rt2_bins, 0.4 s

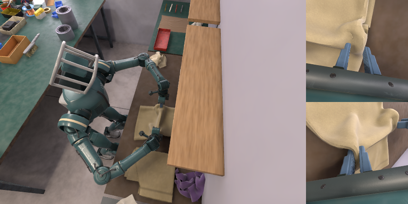R 505 -84 860, 0 67 -74, -1 74 67, 11. L 504 131 865, 0 -8 -100, -1 100 -8, 28. Base. Camera 562 -510 1929, -10 52 -85, 98 19 0

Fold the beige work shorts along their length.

0 128 128 128 128 128 128 241 128 142 129 127 128 127 70 128 128 128
